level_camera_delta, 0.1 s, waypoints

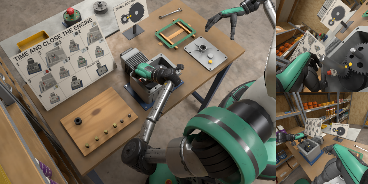R 376 798 772, -31 71 -64, -90 0 44, 96, tips 15 -12 123, 21 106 124, 4 106 125, -13 107 122, -28 104 102. L 8 928 612, -38 92 5, 61 30 -74, 11, tips 17 -28 107, 18 -63 108, 6 -44 74, -10 -40 66, -21 -39 59. Base. Camera 1926, 0 87 50, 100 0 0

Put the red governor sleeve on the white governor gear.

R500499499500500500500t500500500i500500500m500500500r500500500 L500505500500500499496t500498499i500501500m500500500r500500499l500500500 B500500500
